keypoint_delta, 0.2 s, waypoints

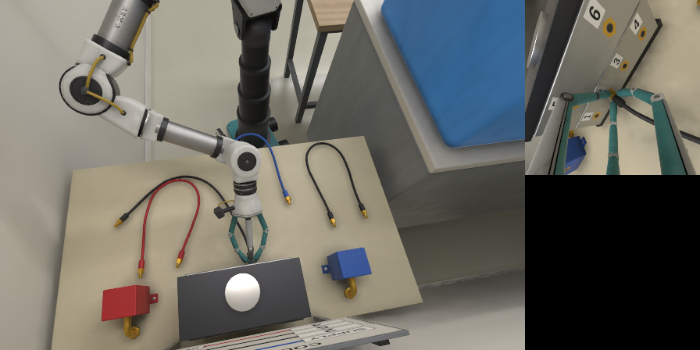R 4 798 92, 8 65 -76, -8 76 64, 16, tips 0 -10 198, 13 9 200, -13 10 199. Base. Camera 1716, 4 91 40, 100 -5 0

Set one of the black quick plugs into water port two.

R495515523504470485504483483t500497500i500500499m499500500 B500500500
